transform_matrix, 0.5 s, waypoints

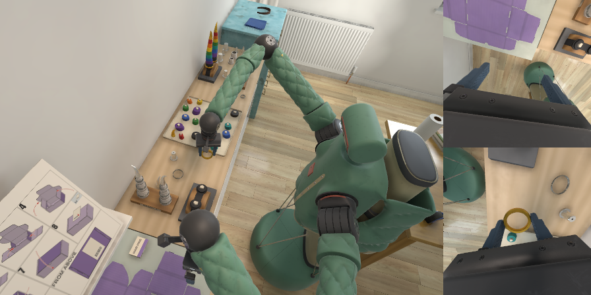R 649 -5 140, 0 -1 -100, 94 34 0, 56. L 544 524 348, 0 0 -100, 0 -100 0, 110. Base. Camera 502 732 1102, 7 -63 -77, -97 -23 10
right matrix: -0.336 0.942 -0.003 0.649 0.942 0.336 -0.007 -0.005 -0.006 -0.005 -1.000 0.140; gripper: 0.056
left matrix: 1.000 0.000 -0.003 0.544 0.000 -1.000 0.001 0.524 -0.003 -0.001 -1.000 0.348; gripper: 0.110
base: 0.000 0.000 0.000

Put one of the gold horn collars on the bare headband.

right matrix: 0.026 1.000 0.001 0.628 1.000 -0.026 0.000 0.130 0.000 0.001 -1.000 0.151; gripper: 0.046
left matrix: 1.000 0.000 -0.002 0.544 0.000 -1.000 0.000 0.525 -0.002 0.000 -1.000 0.348
